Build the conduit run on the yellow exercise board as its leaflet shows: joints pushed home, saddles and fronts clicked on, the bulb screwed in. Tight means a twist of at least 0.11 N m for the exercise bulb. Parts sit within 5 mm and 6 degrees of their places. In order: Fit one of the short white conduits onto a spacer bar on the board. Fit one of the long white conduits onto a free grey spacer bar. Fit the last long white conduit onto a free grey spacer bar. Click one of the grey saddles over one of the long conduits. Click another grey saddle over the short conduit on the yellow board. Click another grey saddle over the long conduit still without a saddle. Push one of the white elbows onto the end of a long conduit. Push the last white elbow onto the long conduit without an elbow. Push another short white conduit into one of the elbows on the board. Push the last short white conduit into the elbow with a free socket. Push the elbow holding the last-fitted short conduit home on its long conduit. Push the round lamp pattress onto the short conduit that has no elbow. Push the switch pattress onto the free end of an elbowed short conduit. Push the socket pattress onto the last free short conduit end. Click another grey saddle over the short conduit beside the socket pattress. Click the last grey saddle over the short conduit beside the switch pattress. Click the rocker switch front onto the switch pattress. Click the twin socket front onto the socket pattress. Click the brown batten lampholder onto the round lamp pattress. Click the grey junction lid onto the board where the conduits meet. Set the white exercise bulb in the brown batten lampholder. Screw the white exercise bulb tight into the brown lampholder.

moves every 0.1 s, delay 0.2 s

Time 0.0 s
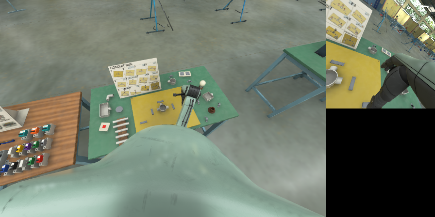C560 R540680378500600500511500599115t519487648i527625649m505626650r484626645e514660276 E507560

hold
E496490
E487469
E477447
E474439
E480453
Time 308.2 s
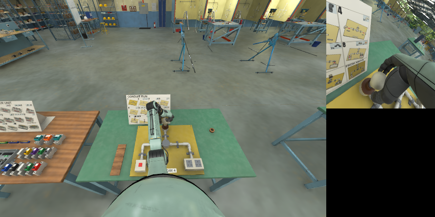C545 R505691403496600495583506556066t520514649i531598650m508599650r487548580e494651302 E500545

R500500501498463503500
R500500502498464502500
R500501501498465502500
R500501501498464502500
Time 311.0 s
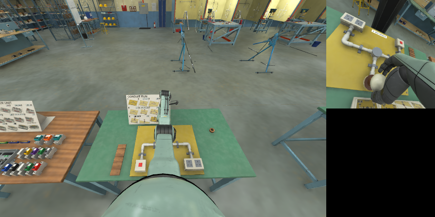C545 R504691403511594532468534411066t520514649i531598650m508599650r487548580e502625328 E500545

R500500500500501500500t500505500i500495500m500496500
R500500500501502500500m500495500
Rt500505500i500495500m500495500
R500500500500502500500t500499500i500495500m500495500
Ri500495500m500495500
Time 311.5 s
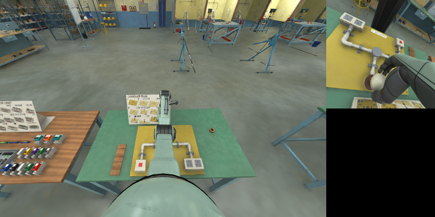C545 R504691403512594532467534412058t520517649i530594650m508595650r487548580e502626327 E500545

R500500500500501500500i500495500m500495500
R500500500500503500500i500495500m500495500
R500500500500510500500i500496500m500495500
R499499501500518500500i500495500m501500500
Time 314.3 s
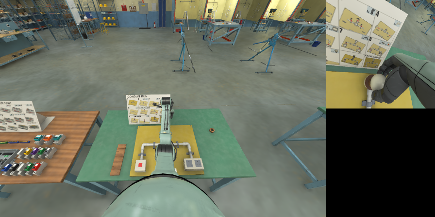C545 R506692405479594474555533576050t519517649i531585650m508586650r487551568e502645310 E500545

R501502496498539500500
R500501496498539500500
R500501496499539500500
R500501497499539500500
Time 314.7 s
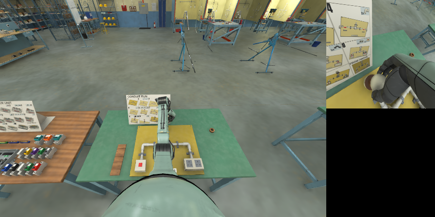C545 R506692404467594490589534531050t519517649i531585650m508586650r487551568e500643312 E500545

R499501497499538500500
R499501497499535500500
R499501498499530500500
R499501499499522500500
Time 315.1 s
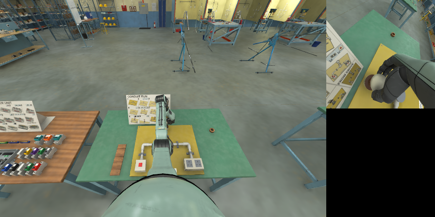C545 R506692404467594509591534477050t519517649i531585650m508586650r487551568e498639317 E500545

R499501499499511500500
hold
hold
R500500501500498500500t502512499i499495499m500495499
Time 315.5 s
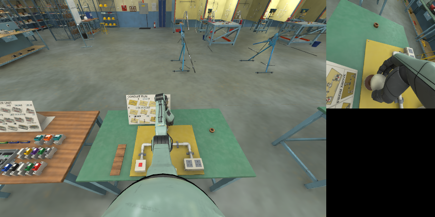C545 R506692403471594517581534453050t519517649i531585650m508586650r487551568e498636319 E500545

Rt501504500i500498500m500498500
R499501500500498500500t500499500i500501500m500500499
Rm500501500
R500501501500499500500t499499500i500501500
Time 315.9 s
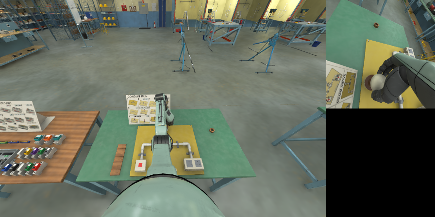C545 R506692403470594517582534454051t520516649i531586650m508587650r487551568e498637319 E500545

R500500501500497500500i500501500m500501500
R501499501500490500500t500498500i500503500m500503500
R501500501500481500500t500495500i500508500m500509500r500499503
R501500502500472500500t500495500i500511500m500510500r500499506
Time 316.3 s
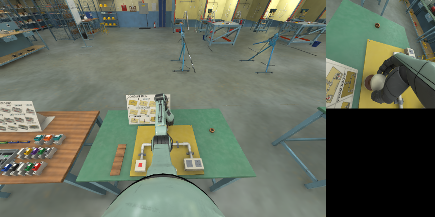C545 R505692403470594515584534458054t519515649i531587650m508588650r487551568e498637318 E500545

R500500502500465500500t500497500i500508500r500499506
R500500503501462500500t500501500r500499507
R500500503501461500500r500499506
R499500503501461500500t500503500r500498505
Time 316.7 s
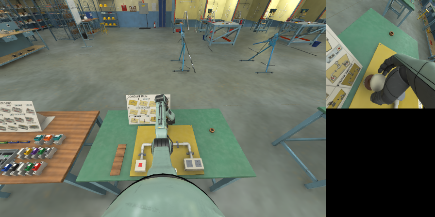C545 R505692404466594500594534499069t519510649i531598650m508598650r487550574e499641314 E500545

R499500502500461500500
R499500502500461500500
R498500502501461500500
R497501501500461501500
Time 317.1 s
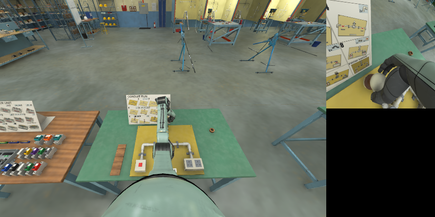C545 R505692404472594480578534553066t519513649i531598650m508599650r487548579e501644311 E500545

R498500501500461501500
R498499502501462500500
R497500501501463500500
R497500500500462501500
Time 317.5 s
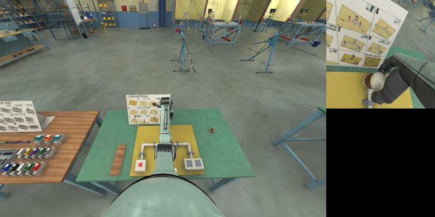C545 R505692404488594468534534588066t519513649i531598650m508599650r487548579e504645310 E500545

R498500499500462501500
R498500499500462500500
R497499499500462500500
R497499499500462501500
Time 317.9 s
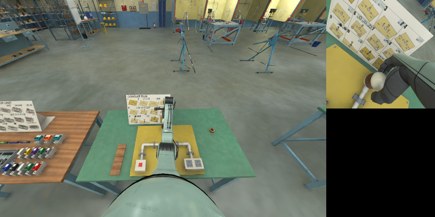C545 R505692404507594467480534592066t519513649i531598650m508599650r487548579e506643313 E500545

R498500498500462501500
R499500498500461500500
R499500498500461500500
R498500497500461500500
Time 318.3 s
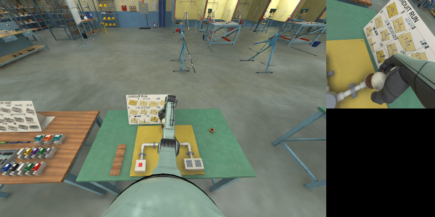C545 R504692404525594477432534565066t519513649i531598650m508599650r487548579e507638317 E500545

R499500497499460500500
R499500497499460500500
R500499497500460500500
R501500497500459500500
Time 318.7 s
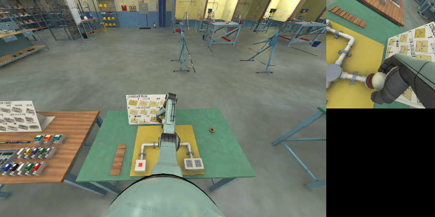C545 R504692404534594495407534513066t519513649i531598650m508599650r487548579e507632323 E500545

R502499497500459500500
R501499497499459500500
R501500498499460500500
R502500498500461500500
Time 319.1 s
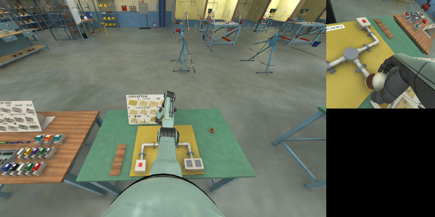C545 R504692403530594516417534456066t519513649i531598650m508599650r487548579e505626327 E500545

R502500498500463500500
R502500498500468499500
R501500499500477499500
R500500500499489500500
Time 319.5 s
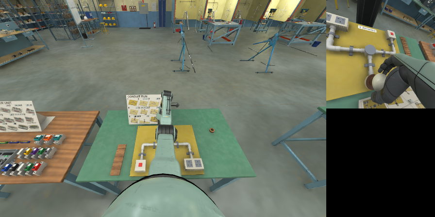C545 R505692403516594530455534418066t519513649i531598650m508599650r487548579e503625328 E500545

hold
R501500500
hold
Rt500502500i500497500m500497500
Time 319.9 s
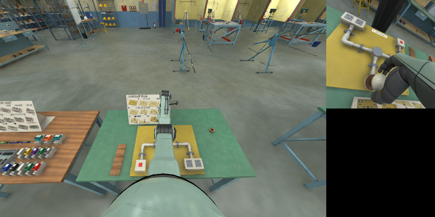C545 R505692403511594532468533411066t519513649i531598650m508599650r487548579e502624328 E500545

Rt500504500i500495500m500495500
R500500500500501500500t500504500i500495500
R500500500500502500500t500504500i500495500m500495500
Rt500504500i500495500m500495500
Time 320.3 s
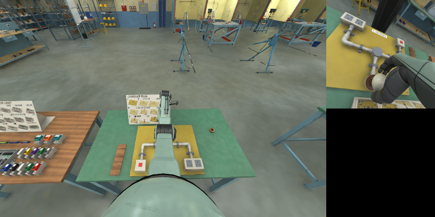C545 R505692403511594532468534411060t519516649i531595650m508595650r487548579e502624328 E500545

R500500500500501500500t500504500i500495500m500495500
R500500500500502500500t500504500i500495500m500495500
Rt500499500i500495500m499500500
R499500500500504500500i500495500m500501500
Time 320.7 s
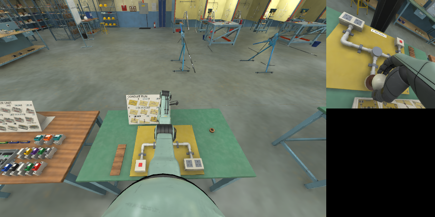C545 R505692403512594531466533412052t519519649i531589650m508590650r487548579e502624328 E500545

R499500501500512500500t500504499i500499499m500498499
R499499501501521500500t501511499i499498499m500495499r500501498
R498499501500530500500t501515498i499497499m500493499r500500496
R497500502500537500500t501514498i499495499
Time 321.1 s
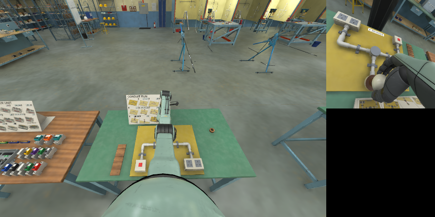C545 R505692403517594529454534418050t519519649i531586650m508590650r487548579e503624328 E500545

R498500503500540500500i499494499m500492498r500500496
R499501502500541500500m500491498r500500497
R499501502501541500500r500500497
R499500503501541500500r500501497
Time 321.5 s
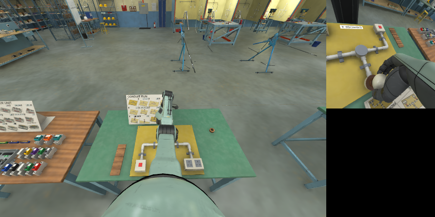C545 R504692403530594515417534455048t519521649i531586650m508590650r487548575e506626327 E500545

R500500503500541501500
R500500503500540500500r500501497
R501501502501540500500
R501500502501539500500r500501497
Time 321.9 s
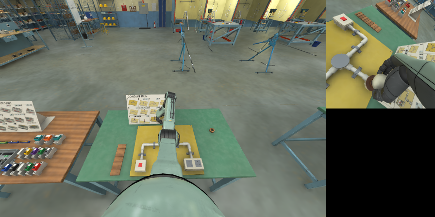C545 R504692404534594494407534513048t519521649i531586650m508590650r487549571e508632322 E500545

R501500502500539500500
R502501502500539500500
R502501502500539500500r500502499
R502501501500539499500
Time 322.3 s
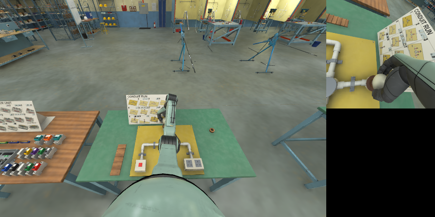C545 R504692404524594477431534564048t519521649i530586650m508590650r487550568e507639316 E500545

R502501500500538499500
R503500499500538500500
R503501498499538500500
R503501498499538499500
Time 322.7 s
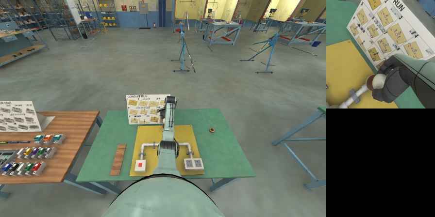C545 R505692405507594468479533592048t519520649i530586650m508590650r487552567e506644311 E500545

R502500498499538499500
R502500498498538500500
R502501497498538500500
R502501497498539499500
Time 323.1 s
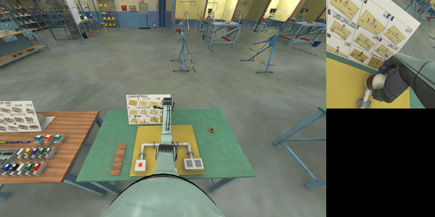C545 R505692405487594470533533588048t519520649i530586650m508590650r487552567e503645309 E500545

R501501496498539499500
R501501496499539500500
R501501496499539500500
R500501496498538500500
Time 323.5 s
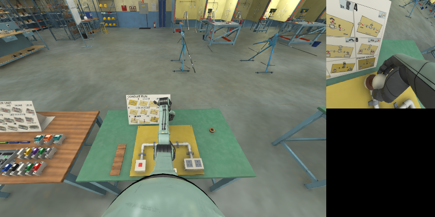C545 R506692404472594482577533554048t520520649i530586649m508589650r487552567e501645310 E500545

R500502496498538500500
R500502497499538500500
R499501496499538501500
R498501496499535501500
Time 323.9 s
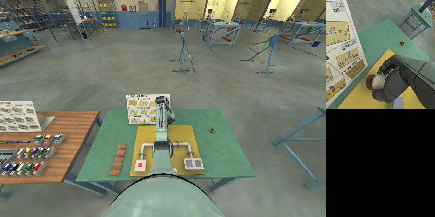C545 R506693404466594500594534502048t520520649i530585649m508589650r487552567e499641314 E500545

R499501498499529500500
R499501499499520500500
R499501499t499514498i500496500
R500501499500502500500
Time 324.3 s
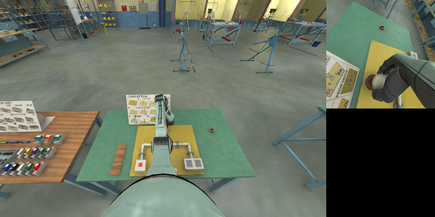C545 R506693404470594516584534457048t520520649i530585649m508589650r487552567e498637319 E500545

R500501500
hold
R500500500500500500500
hold
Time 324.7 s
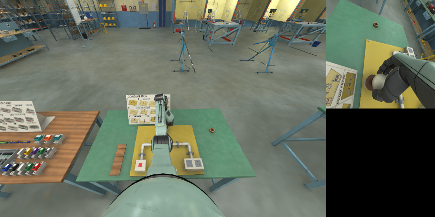C545 R506693404471594518581534453048t519520649i531585650m508589650r487552567e498637319 E500545

hold
hold
R500500500500500500500
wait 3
R500501500500499500500t500510499i500497499m499494498
R499501500500498501500t500503500i500499500m500498500
R499501500500498501500t500499500i500501500m500501500
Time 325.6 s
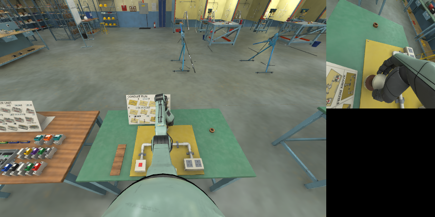C545 R506693404471594518582534453048t519520649i531585650m508589650r487552567e498637319 E500545

R500501500500498500500
R500501500500498500500i500501500m500501500
R500500500500497500500t500499500i500502500m500501500
R500500501500490499500t500497500i500504500m500504500
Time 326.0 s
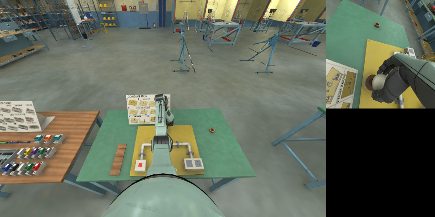C545 R505693403470594516583534455051t519518649i531587650m508591650r487552567e498637318 E500545

R500500501499482499500t500493500i500509500m500507500r500498504
R500500501499472499500t500493500i500510500m500507500r500498506
R500499502500465499500t500496500r500499506
R500499503501462498500t500499500r500499507
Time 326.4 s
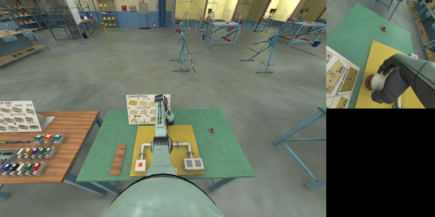C545 R505693403468595507592533479064t519512649i531595650m508597650r487550571e498639316 E500545

R500500503501462498500t500502500r500499506
R499500502501462498500r500498505
R498500502501461499500t500502500
R498500502501461499500
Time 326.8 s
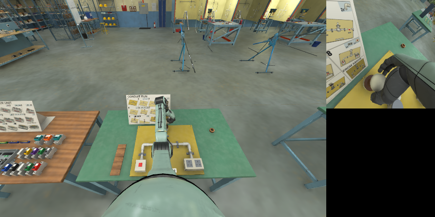C545 R505693404472595489589530534067t519512649i531598650m508599650r487549578e499644311 E500545

R498500501501462499500r500500501
R498500501502463499500
R498500501502463500500
R498500500502463500500
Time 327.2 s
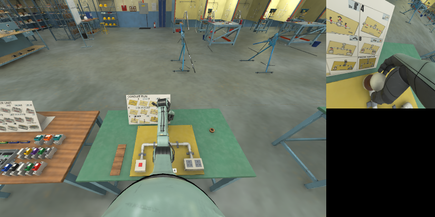C545 R505693404484596477555528579066t519513649i531598650m508599650r487548580e501648307 E500545

R499500500502463500500
R498500499502463500500
R498500499502463501500
R498500499501463501500
